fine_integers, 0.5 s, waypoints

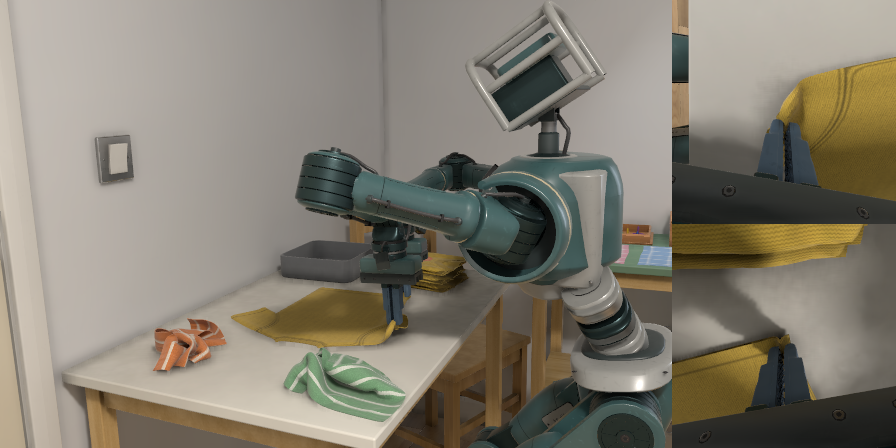R 354 -88 803, -6 -1 -100, -100 0 6, 4. L 285 144 821, -6 0 -100, 100 1 -6, 4. Base. Camera -171 1264 1237, 45 -87 -19, -89 -45 -4
35365,-8795,80256,21878,-21859,-614,355,28540,14371,82120,-21844,-21992,589,448,0,0,0

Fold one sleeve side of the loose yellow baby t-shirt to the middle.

36528,-8879,81656,21432,-21416,-1501,0,31668,14834,85120,-21375,-21499,1502,627,-42,28,0
